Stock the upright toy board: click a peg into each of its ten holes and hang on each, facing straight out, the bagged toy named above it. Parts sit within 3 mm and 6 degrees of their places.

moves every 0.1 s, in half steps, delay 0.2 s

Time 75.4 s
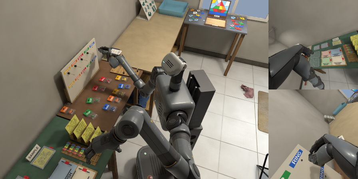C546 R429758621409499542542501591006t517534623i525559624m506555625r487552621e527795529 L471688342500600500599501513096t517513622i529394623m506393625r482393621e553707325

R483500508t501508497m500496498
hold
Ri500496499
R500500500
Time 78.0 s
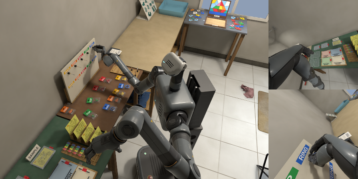C546 R418758625409499542542501591007t517533623i525558624m506554625r487551621e517790531 L471688341500600500599501513096t517513622i529394623m506393625r482393621e553707325

R494496499
R492498499
R490500500500498500500
hold
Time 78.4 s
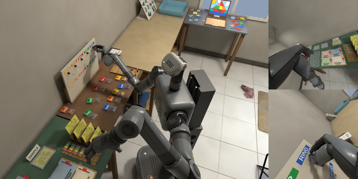C546 R418757625409500542542501591006t517533623i525558624m506555625r487551621e517790532 L471688341500600499599501513096t517513622i529394623m506393625r482393621e553707325

hold
R487502500t502516495i499491497m500494497
R482502499t504526489i499486494m500491495
R478502502t505532485i499482492m500489494
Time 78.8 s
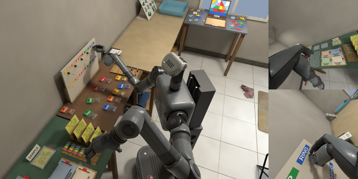C546 R418757625409500542541501591006t517533623i525558624m506555625r487551621e518789532 L471688341499600500599501513096t517513622i529394623m506393625r482393621e553707325

R476500502m500488494
R471500503
R467500504t504530485
R471500503 L493502501
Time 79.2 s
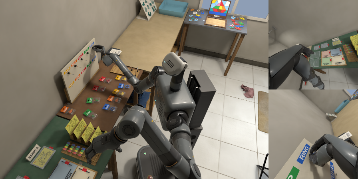C546 R416758625409500542542501591004t517536623i525559624m506555625r487551621e516789532 L471688341499600500599501513096t517513622i529394623m506393625r482393621e553707325

R474500500
hold
hold
hold
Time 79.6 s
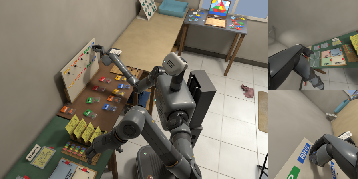C546 R415758625409500542542502591004t516536622i525559624m506556625r487551621e515788532 L472688341499600500599501513096t517513622i529394623m506393625r482393621e553707325

R483500498t502516495i499490497m500494498
R492500496t500499500i500499500m500499500e499502496
R495500497i500501500m500501500r500501500
R497500497t500498500r500502500 L494502499
Rt500498499i500501499m500502499r500503500
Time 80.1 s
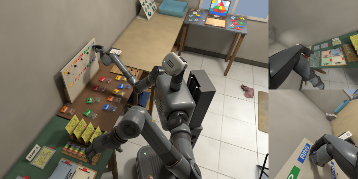C546 R415758625409500542542502591006t516536622i525560625m506556625r487551621e515789531 L471688342499600499599501513096t517513622i529394623m506393625r482393621e554707325

R497498497t500497500i500501499m500502499r500504500
R502498499500500500500t500491501i501507500m500511499r499509499 L497500503
R506498501t500486502i501514500m500518499r498520500
R510500500t500484501i502518499m500521498r498517500
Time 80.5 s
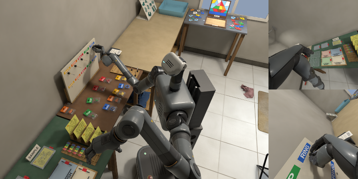C546 R415758625409500541541501591012t517534622i525564625m506560625r487554621e515789531 L471688341500600499599501513096t517513622i529394623m506393625r482393621e554707325

R516500497t500489501i501509500m500512500r499512500 L500500500
R531500490i500502500m500503500r499508500
R547500482m500498501
R566506477499502496500 L502500499
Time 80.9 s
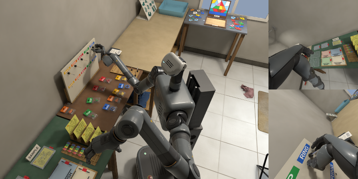C546 R417758624409500542542501591045t517518623i527580624m506580624r485572621e517790531 L470688342500600500599500513096t517513622i529394623m506393625r482393621e553707325

R577514474498506488500i500499500
R572524481497514474500e541522474
R558534489493522459500 L503500497
R552540494489524452500
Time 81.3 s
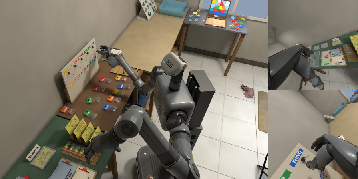C546 R429759621410502543543501590045t516516624i526578625m506578624r485577621e529795529 L470688342500600499599500513096t517513622i529394623m506393625r482393621e553707325

R552544497487524452500
R555546502483522450500
R555546502478520451500
R554546503477518452500
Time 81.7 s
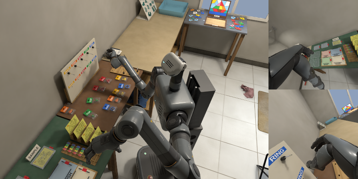C546 R444769619425535556556490582045t516516624i526577625m506578624r485577621e532797525 L470689341500600500599500513096t517513622i529394623m506393625r482393621e553707325

R552546501474518452500
R554548503471514454500
R552548504466512458500
R553548506462510459500
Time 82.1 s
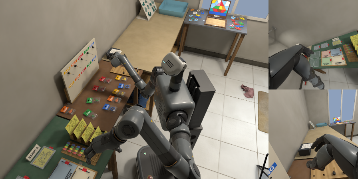C546 R457780619452568555562482576045t516516624i526577625m506578624r485577621e530796527 L471688341500600500599501513096t517513622i529394623m506393625r482393621e553707325

R553548506460508460500e470486511
R555548507458506464500e452486492
R552550507458504467500e441484484
R543552506460502470500e450482492
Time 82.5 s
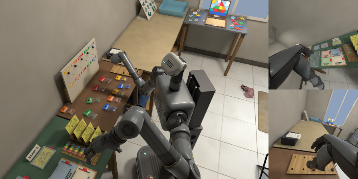C546 R470792619480591536562484576045t516516624i526577625m506578624r485577621e527794530 L471688342500600500599501513096t517513622i529394623m506393625r482393621e553707325

R531550506467502478500
R512546508482502487500
R498540507 L501498502
R495522504
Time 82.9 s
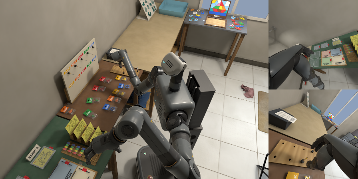C546 R480803619501600507562494579045t516516624i526577625m506578624r485577621e517791529 L470689341500600500599500513096t517513622i529394623m506393625r482393621e554707325

R497508500
hold
hold
hold
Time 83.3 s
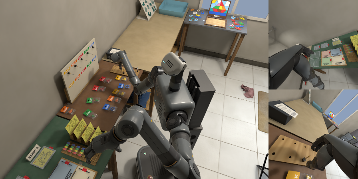C546 R479809620503600505562494578045t516516624i526577625m506578624r485577621e517790529 L470688342500600499599500513096t517513622i529394623m506393625r482393621e553707325

R498516501t500504500i500497500m500497500r500497500
R498536501t500506500i500495500m500495500r500495500
R500550500m500495500
R500554500501500502500t500505500i500495500m500495500r500495500
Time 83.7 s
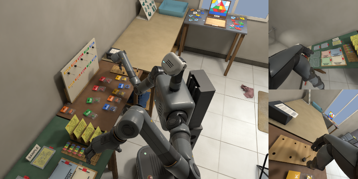C546 R479810620503600505562494578044t516517624i526577625m506577624r485577621e517791529 L471688342500600499599501513096t517513622i529394623m506393625r482393621e553707325

R500546500t500505500i500495500m500495500r500495500
R500534500t500505500m500495500r500495500
R502524499t500505500i500495500m500495500r500495500
R502514499t500505500i500496500m500495500r500495500
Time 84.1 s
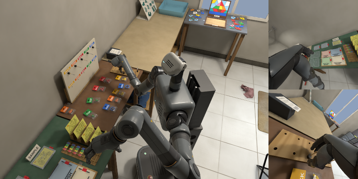C546 R479821620502600505562494578031t516523624i526571625m506571624r485570621e518792527 L470688342500600500599500513096t517513622i529394623m506393625r482393621e553707325

Rt500505500i500495500m500495500r500495500
Rt500505500i500495500m500495500r500495500
Rt500505500i500495500m500495500r500495500
Rt500506500i500495500m500495500r500495500
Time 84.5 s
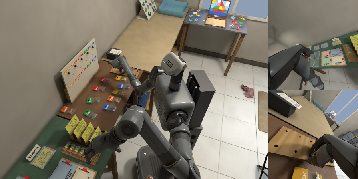C546 R479824620502600505562494578020t517529624i525565625m506565625r486564621e519792526 L470688341500600500599500513096t517513622i529394623m506393625r482393621e553707325

Rt500506500i500495500m500495500r500495500
Rt500506500i500499500m500495500r500495500
Rt501504498i500498499m500499499r500496500
Rt501509496i500495498m500498498
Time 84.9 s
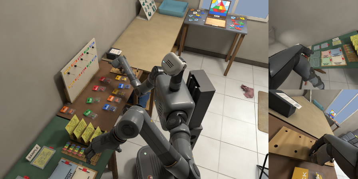C546 R479824620502600505562494578009t516534624i525561625m506559625r486558621e519792526 L470688341500600499599500513096t517513622i529394623m506393625r482393621e553707325

Rt501512495i499493497
Rt501510497i500494498
Rm500497499
R500500500
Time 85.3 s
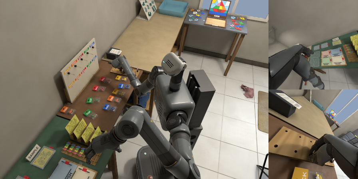C546 R479824620502600505562494578007t517536623i525560625m506559624r487555621e519792526 L470688342500600499599500513096t517513622i529394623m506393625r482393621e553707325

R500498500
R500490500i499494498m500496498
R500478500
R503450497t502510497i499493498
